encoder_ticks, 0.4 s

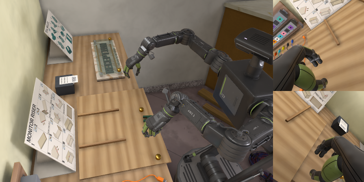R joints 109 75 -103 98 84 -60 18, 517 -410 124, 0 -1 -100, 99 12 0, 40, tips 14 19 124, 24 75 125, 6 75 125, -10 40 66, -22 39 60. L joints 107 28 -100 107 66 -80 89, 512 62 124, 0 -1 -100, -99 -12 0, 39, tips 15 -20 124, 23 -74 126, 6 -74 125, -10 -40 66, -21 -39 59. Torso joints 328. Base. Camera 745 733 984, -17 -74 -65, -98 21 1
3293,2900,874,3159,3006,1370,2252,40,14,19,124,24,75,125,6,75,125,-10,40,66,-22,39,60,3260,2372,907,3262,2802,1134,3060,39,15,-20,124,23,-74,126,6,-74,125,-10,-40,66,-21,-39,59,328,0,0,2048

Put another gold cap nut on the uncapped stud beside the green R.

3292,2901,874,3158,3007,1370,2251,40,14,19,124,23,75,125,6,75,125,-10,40,66,-21,39,60,3261,2370,907,3262,2802,1133,3060,39,15,-20,124,23,-74,126,6,-73,125,-10,-40,65,-22,-39,59,328,-6,59,2046
